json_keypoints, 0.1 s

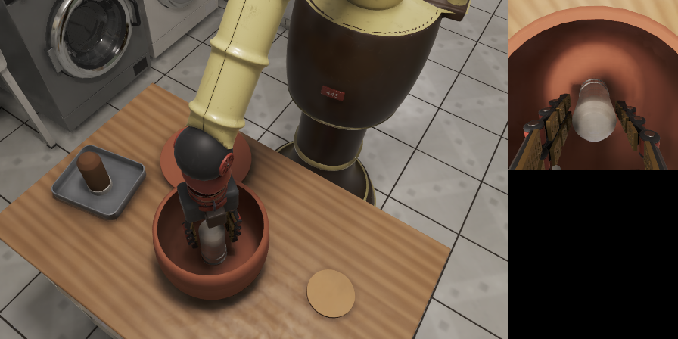R 687 -84 104, -1 0 -100, 72 -70 0, 62. Camera 989 115 864, -52 -21 -83, -42 91 4
{"arm": {"points": [688.5, -83.3, 223.7, 657.6, -55.3, 104.0, 716.7, -112.5, 103.5]}}

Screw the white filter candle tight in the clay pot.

{"arm": {"points": [687.9, -82.6, 224.0, 647.5, -72.6, 104.1, 727.0, -94.0, 103.9]}}
